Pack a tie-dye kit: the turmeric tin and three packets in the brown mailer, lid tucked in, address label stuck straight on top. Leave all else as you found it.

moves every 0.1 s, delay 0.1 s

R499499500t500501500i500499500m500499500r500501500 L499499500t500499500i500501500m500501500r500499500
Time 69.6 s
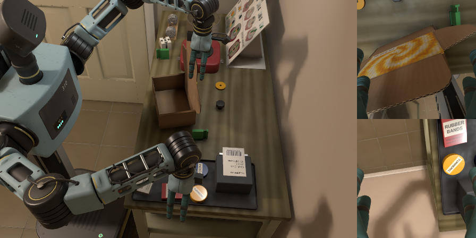C551 R505709351500600500523500597112t519434631i519566631m481566631r481434631e433664326 L522689466500600500477500403112t519566631i519434631m481434631r481566631e460647510

Rt500505500i500495500m500495500r500505500 L497497498500502500500t500488500i500512500m500512500r500488500
L496494494499505500500t500488500
R498500500t500504500i500496500m500496500r500504500 L493489489499510499500t500489500i500511500m500511500r500489500
Rt500504500i500496500m500496500r500504500 L490483483498515498500t500489500i500511500m500511500r500489500
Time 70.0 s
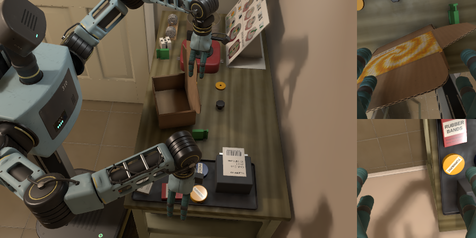C551 R505709351500600500523500597106t519439631i519561631m481561631r481439631e433664326 L521688465500600500474500404095t519555631i519444631m481444631r481556631e460647510

Rt500506501i500490502m500490502r500510502 L487478479498519498500t500489500i500511500m500511500r500489500
Rt500501500i500499500m500499500r500501500 L486475476497521498500t500490500i500511500m500511500r500489500
Rt500507501i500489502m500489502r500511502 L486475475497522499500t500497500i500506500m500506500r500494500
Rt500500499i500501499m500501499r500499499 L486475475497522499500t500487499i500520499m500520499r500480499
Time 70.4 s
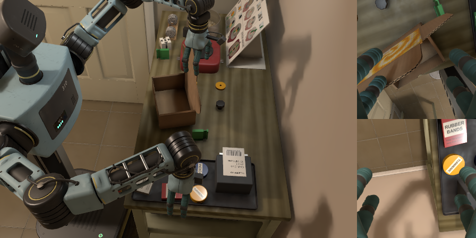C551 R505709351500600500523500597096t519443632i519556632m481556632r481444632e433664325 L518681458502600497454498411070t519543631i519456631m481456631r481544631e460646508

Rt500505501i500493501m500493501r500507501 L486475475497522498500t500496500i500506500m500506500r500494500
Rt500496499i500506498m500506498r500494498 L485475475497522498500t500488498i500518497m500518497r500482497
L486475476497521498500t500505500i500493500m500493500r500507500
L487476477497520499500i500491500m500491500r500509500
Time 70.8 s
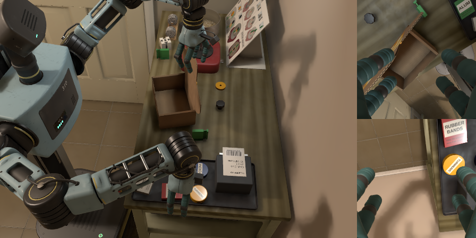C551 R505709351500600500523500597093t519445632i519554632m481554632r481446632e433664326 L514673449502600493433497426046t519533631i519470631m481470631r481530631e460643504

L489481481498517499500
Ri500501500m500501500r500499500 L492486486498513499500t500503500e499494488
L494492492
hold
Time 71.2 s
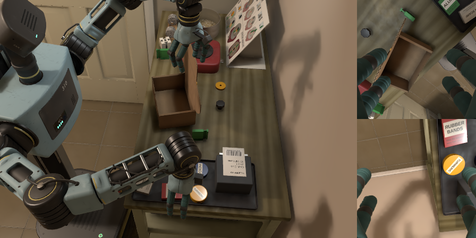C551 R505709351500600500523500597099t519442631i519558631m481558631r481442631e433664326 L511667443502600491420496440065t519540631i519460631m481460631r481540631e460641500

L498498499
hold
hold
hold
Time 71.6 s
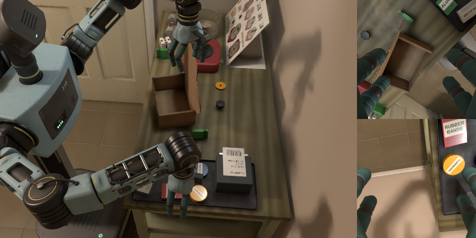C551 R505709351500600500523500597099t519442631i519558631m481558631r481442631e433664326 L510667442502599490419496441065t519541631i519459631m481459631r481541631e459641499

hold
hold
R498499501 L497499501500501500500
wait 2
R498499500
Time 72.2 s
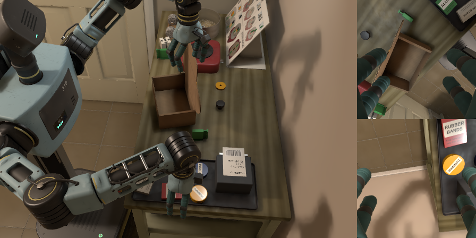C551 R505709351500600500523500597099t519442631i519558631m481558631r481442631e433664325 L510666443502599490419496441065t519541631i519459631m481459631r481541631e459641499

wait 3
R499500500500500499500
R502502499498499497500
R507507497496496494500
R513512496493493489500
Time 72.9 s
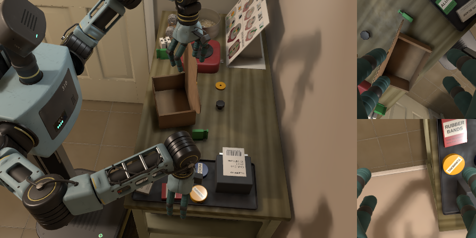C551 R505709351501600500523500597099t519442631i519558631m481558631r481442631e433664325 L510666443502599490419496441065t519541631i519459631m481459631r481541631e459641499

R519516495490489483500
R525518497487484477500
R530517502485477472500
R532514512484470467500
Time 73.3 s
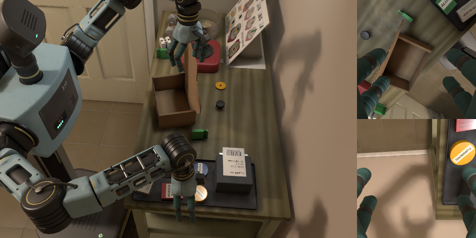C551 R511714349517598490513507599099t519442631i519558631m481558631r481442631e432666323 L510666443502599490419496441065t519541631i519459631m481459631r481541631e459641499

R531508527483462462500e488516482
R527498543485456458500
R523479555490455452500
R520455557500459447500e479515479
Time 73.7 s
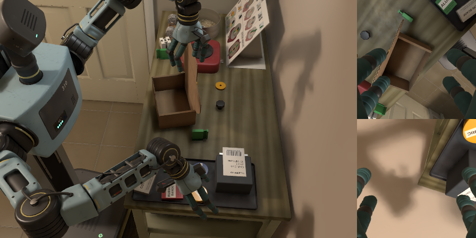C551 R523717355558581488482527595099t519442631i519558631m481558631r481442631e428670318 L510666443502599490419496441065t519541631i519459631m481459631r481541631e459640499

R515430550510463445500e476513479
R504416542517464449500e475512480
R486416535518460456500e472511480
R464433532513455467500e472510482
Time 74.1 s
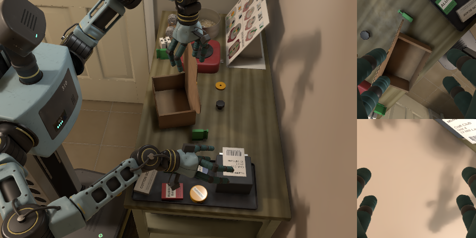C551 R531697372591534523464540584099t519442631i519558631m481558631r481442631e421674311 L510666443502599490419496441065t519541631i519459631m481459631r481541631e459641499

R445460527504452479500e471511483
R432492519493452492500e470511484
R426527506481455505500e471511486
R427556487471463517500e470512487
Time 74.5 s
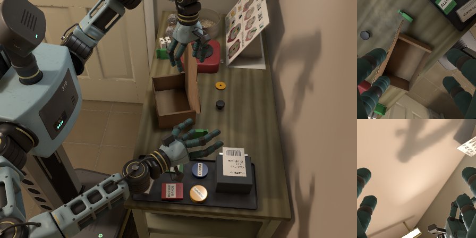C551 R516679383573504569438547563099t519442631i519558631m481558631r481442631e411676305 L510666442502599490419496441065t519541631i519459631m481459631r481541631e459641499

R432576464463473526500e471511489
R438584441457484533500e473509491
R443583422454495537500e475506493
R447575408453506537500e478505495
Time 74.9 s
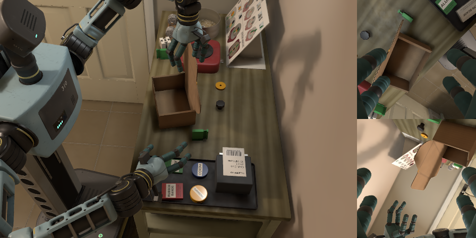C551 R493701375540544581412544519099t519442631i519558631m481558631r481442631e401680301 L510666442502599490419496441065t519541631i519459631m481459631r481541631e459641499

R451561401454514535500e479503496
R454546401456519532500e482503497
R457531407460522528500e486502498
R461519418465522523500e488504498
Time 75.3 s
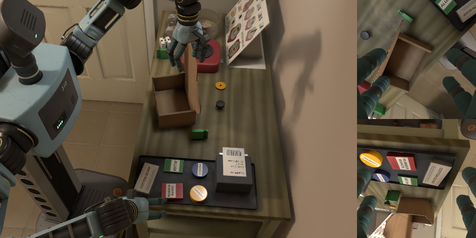C551 R476725344519588544402514514099t519442631i519558631m481558631r481442631e392682299 L510666442502599490419496441065t519541631i519459631m481459631r481541631e459641499

R466510433470521518500e491503499
R472504449477517513500e493500500
R480501466484512509500e497499500
R489499481490507505500e500499500
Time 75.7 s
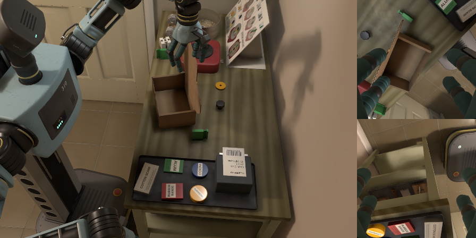C551 R464730319504600509406501534099t519442631i519558631m481558631r481442631e387683299 L510666442502599490419496441065t519541631i519459631m481459631r481541631e459641499

Re502500500
R498499498
hold
hold
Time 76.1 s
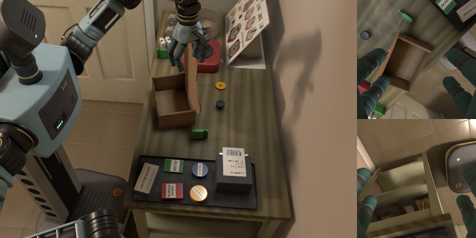C551 R462730314500600500408500540099t519442631i519558631m481558631r481442631e387683299 L510666442502599490419496441065t519541631i519459631m481459631r481541631e459641499

hold
hold
hold
R500499502
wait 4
B499502506
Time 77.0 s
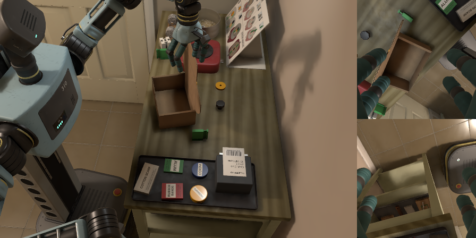C551 R462730314500600500408500540099t519442631i519558631m481558631r481442631e387683299 L510666442502599490419496441065t519541631i519459631m481459631r481541631e459641499

B498506518
B496511535
B495516549
B493520560
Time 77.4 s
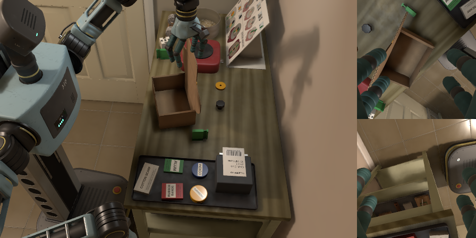C551 R467731321500600500406500535099t519442631i519558631m481558631r481442631e394683302 L509666451502600491422496437065t519541631i519459631m481459631r481541631e455641506

B492523567
B492523570
B492522567
B493519560
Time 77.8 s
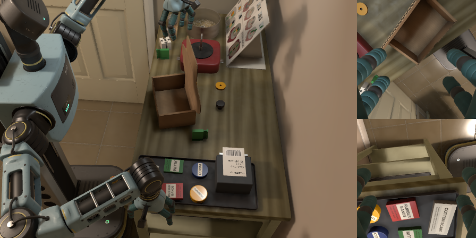C551 R485730351500600500401500516099t519442631i519558631m481558631r481442631e417683317 L500666487504599491436496423065t519541631i519459631m481459631r481541631e437641529

B494516550
B496511536
B498506519
hold
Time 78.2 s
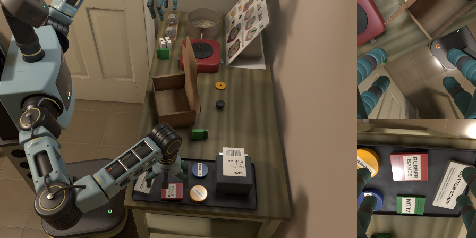C551 R495730375500600499400500501099t519442631i519558631m481558631r481442631e433683331 L489666512506599491448495414065t519541631i519459631m481459631r481541631e420641544

hold
hold
hold
hold
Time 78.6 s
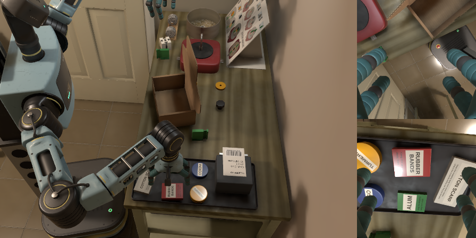C551 R496730376500600500400500500099t519442631i519558631m481558631r481442631e433683332 L489666512506599492449496414065t519541631i519459631m481459631r481541631e419641544

R500519503t500505500i500495500m500495500r500505500
R503539502
R505555502t500505500
R505558502t500505500i500496500m500496500r500504500
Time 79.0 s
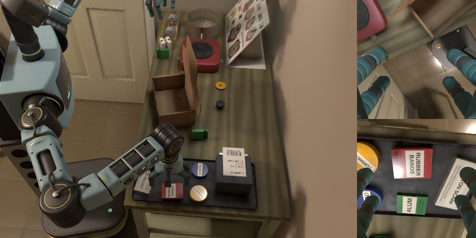C551 R496735377500600500400500500092t519446631i519555631m481555631r481445631e434684332 L488666513506599492449496414065t519541631i519459631m481459631r481541631e419641544

R503548502t500505500i500496500m500496500r500504500
R500534502t500505500i500495500m500495500r500504500
R499519501t500505500i500495500m500495500r500505500
R498510501t500505500i500495500m500495500r500505500
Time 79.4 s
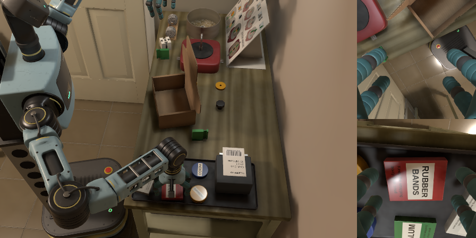C551 R498752377500600500400500500082t519452631i519550631m481550631r481450631e436687333 L489666513506599492449496414065t519541631i519459631m481459631r481541631e419641544

Rt500505500i500495500m500495500r500505500
Rt500505500i500495500m500495500r500505500
Rt500505500i500495500m500495500r500505500
Rt500501500i500501500m500495500r500505500
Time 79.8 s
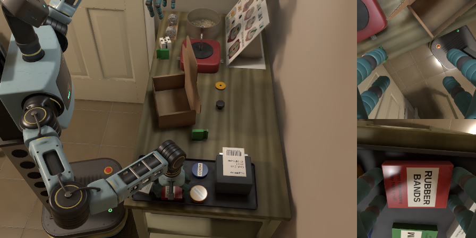C551 R498755377500600500400500500071t519457631i519545631m481545631r481455631e436687333 L488666513506599492449496414065t519541631i519459631m481459631r481541631e419641544

Ri500501500m500501500r500505500
Rt500504500i500495500m500495500
R499492501t500507500i500488500m500489500r500509500
R499479501t500510499i500483499m500483499r500513499
R499463508m500485499
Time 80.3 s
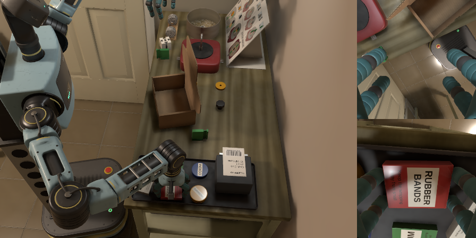C551 R498753377500600500400500500068t519459631i519544631m481543631r481458631e436687333 L488666513506599492449496414065t519541631i519459631m481459631r481541631e419641544

R499450519500499500500i500486499r500513499
R499450535500498500500
R499459550500497500500e528485519
R499471562500496500500
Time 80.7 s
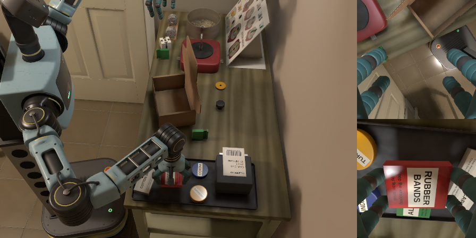C551 R498739384501600500400501499066t519460631i519542631m481542631r481459631e438685334 L488666513506599492449496414065t519541631i519459631m481459631r481541631e419641544

R499480569
R498484572500496500500
R498487573500496500500
R498488573501496500500
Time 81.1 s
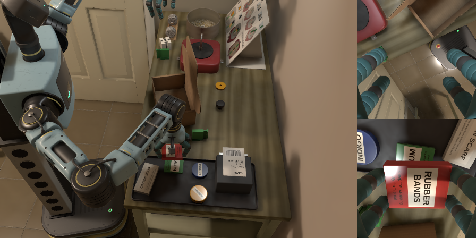C551 R498732406500600499400500495065t519461631i519542631m481541631r481460631e450680344 L488666513506599492449496414065t519541631i519459631m481459631r481541631e419641544

R498490573501496500500
R498492573501496500500e532490555
R498494573501496500500
R498495573501497500500
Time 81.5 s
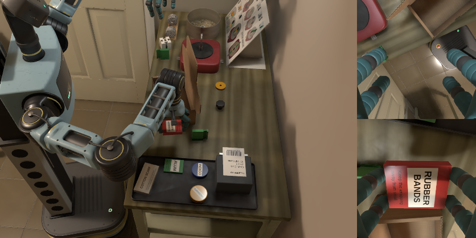C551 R497729430500600499401500490065t519461630i519542631m481541631r481460631e462678360 L488666513506599492449496414065t519541631i519459631m481459631r481541631e419641544

R497497573501497499500
R497499573501496499500
R497501573501496499500
R498510568501496500500
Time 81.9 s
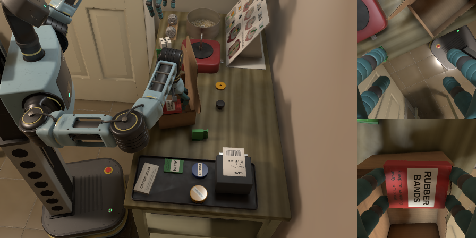C551 R497728454500600499401500486065t519461630i519542631m481541631r481460631e469676381 L488666513506599492449496414065t519541631i519459631m481459631r481541631e419641544

R499527558
R500545542501498499500
R502558523
R502559509
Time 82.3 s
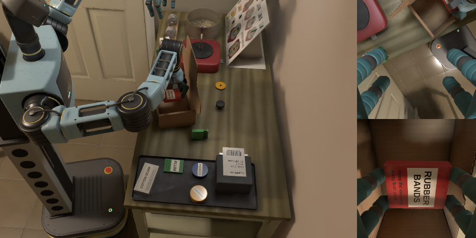C551 R497737473499600499401499483065t519461630i519542631m481541631r481460631e470679400 L488666513506599492449496414065t519541631i519459631m481459631r481541631e419641544

R502551501
R501536498
R500520498
hold
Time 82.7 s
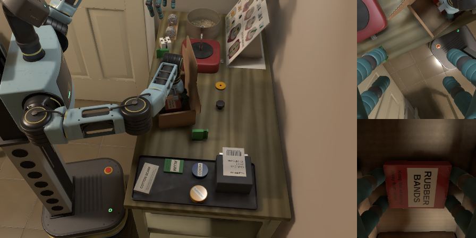C551 R497753475500600499402500483065t519461630i519542631m481541631r481460631e470687404 L488666513506599492449496414065t519541631i519459631m481459631r481541631e419641544

hold
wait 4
R500499498
hold
hold
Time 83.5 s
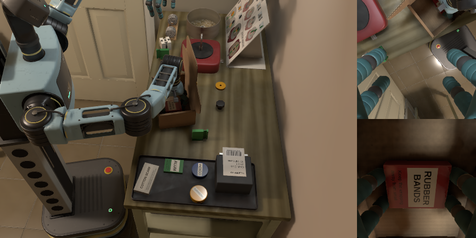C551 R498754474500600500402500483065t519461630i519542631m481541631r481460631e470688403 L488666513506599492449496414065t519541631i519459631m481459631r481541631e419641544

hold
R499498499t500506500i500491500m500491500r500509500
R499495499t500502500i500497500m500497500r500503500
R498486499t500499500i500501500m500501500r500499500
R498475498t500497500i500503500m500503500r500497500
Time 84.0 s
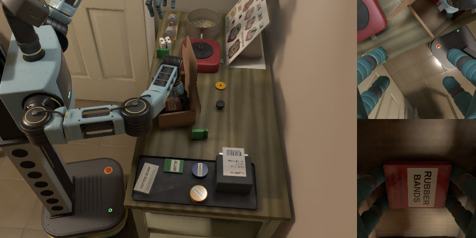C551 R498754474500600500402500483066t519460631i519542631m481541631r481460631e470688403 L488666513506599492449496414065t519541631i519459631m481459631r481541631e419641544

R497458498t500495500i500505500m500505500r500495500
R496445496t500490500i500509500m500509500r500491500
R493441487500502500500t500493500i500505500m500506500r500494500
R490446474500504500500i500502500m500503500
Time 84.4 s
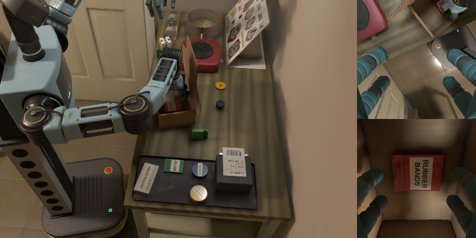C551 R497742474501600500402501483077t519454631i519547631m481547631r481454631e471683402 L488666513506599492449496414065t519541631i519459631m481459631r481541631e419641544

R487463457500506501500
R484479443500508501500
R482492434499510501500
R481498430499511501500e487497434
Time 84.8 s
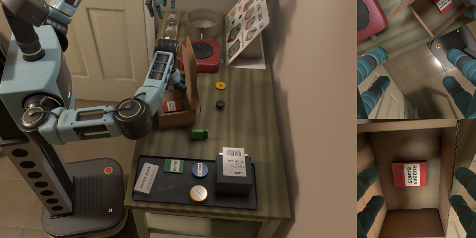C551 R494728463501600501401501488083t519451631i519550631m481550631r481451631e470676389 L488666513506599491449496414065t519541631i519459631m481459631r481541631e419641544

R481501430499511501500
R481503430499511501500
R481505431499511501500
R481508431499511501500
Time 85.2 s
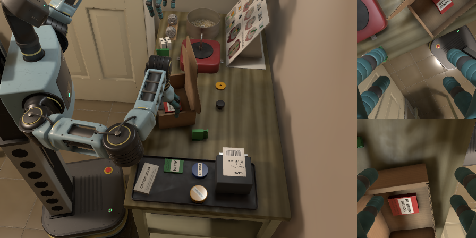C551 R488728440501600500400501501083t519451631i519550631m481550631r481451631e465676367 L488666513506599491449496414065t519541631i519459631m481459631r481541631e419641544

R481510431499511501500
R481513431499511501500
R480515432499511501500
R480518433499511501500
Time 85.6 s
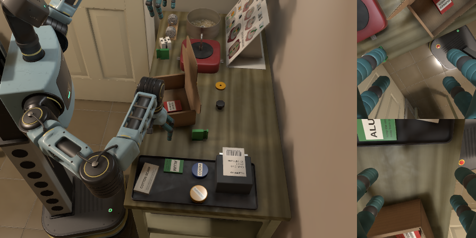C551 R483731418501600500401501513083t519451631i519550631m481550631r481451631e453679347 L488666513506599492449496414065t519541631i519459631m481459631r481541631e419641544

R481522435499510501500
R483527441499509501500
R487532456499507501500
R491533473
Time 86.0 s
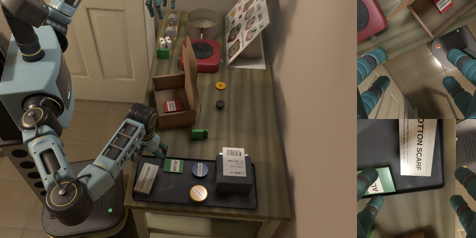C551 R477737396501600500403500524083t519451631i519550631m481550631r481451631e434684332 L488666513506599492449496414065t519541631i519459631m481459631r481541631e419641544

R495524488
R497513496
hold
hold
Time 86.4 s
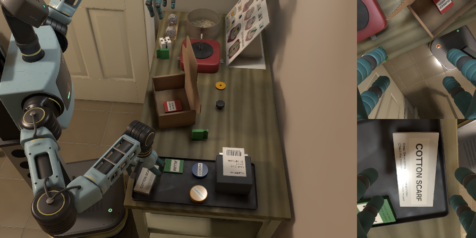C551 R475746389500600500404500528083t519451631i519550631m481550631r481451631e428686329 L488666513506599492449496414065t519541631i519459631m481459631r481541631e419641544

hold
hold
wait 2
R500500502
hold
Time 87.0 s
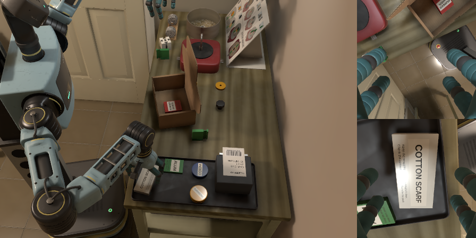C551 R475746389500600500404500528083t519451631i519550631m481550631r481451631e428687329 L488666513506599492449496414065t519541631i519459631m481459631r481541631e419641544

hold
R499499501
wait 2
R501507500t500512501i500488500m500488500r500511500
R503514499t500505501i500494501m500494501r500506501
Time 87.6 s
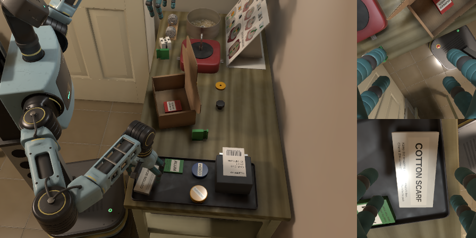C551 R475747390500600500404500528082t519451631i519549631m481549631r481451631e428687329 L488666513506599492449496414065t519541631i519459631m481459631r481541631e419641544

R504516499t500513499i500481499m500481499r500519499
R504513498t500504500i500496500m500496500r500504500
R506508498t500503500i500497500m500497500r500502500
R507504498i500502500m500502500r500498500
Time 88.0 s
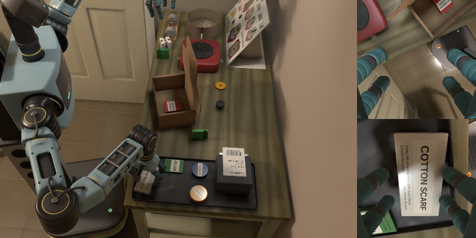C551 R477752389500600500404500528058t519462631i519536631m481536631r481464631e429687330 L488666513506599492449496414065t519541631i519459631m481459631r481541631e419641544

R505504499
R503505499
R499507500
R497508501m500499500
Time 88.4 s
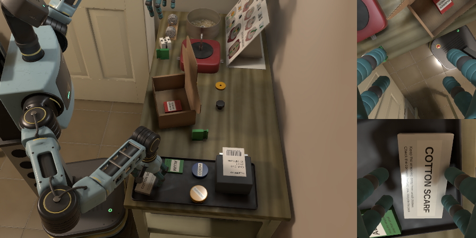C551 R478752389499600500404499528060t519462631i519539631m481539631r481463631e430687330 L488666513506599492449496414065t519541631i519459631m481459631r481541631e419641544

Rm500499500
R498507500
hold
hold
R498500500t500502500i500496501m500496501r500504500
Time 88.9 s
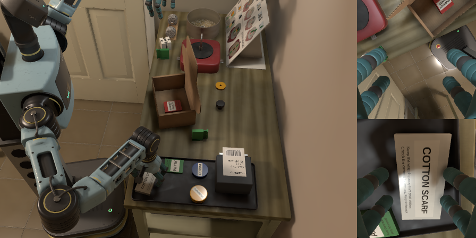C551 R478753389499600500404499528059t519462631i519537630m481537630r481463631e430688330 L488666513506599492449496414065t519541631i519459631m481459631r481541631e420641544

R498495502t500506499i500491500m500491500r500509499
R497494509i500491500m500491500r500509499
R497496517t500499500i500502500m500502500r500498500
R498500516e513497505
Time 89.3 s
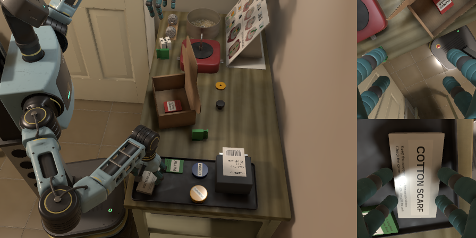C551 R477752390499600500404499528047t519467630i519530631m481530631r481470631e431688331 L489666513506599492449496414065t519541631i519459631m481459631r481541631e420641544

R499504510e510497503
R500507504t500499500
R500507501
R500505500
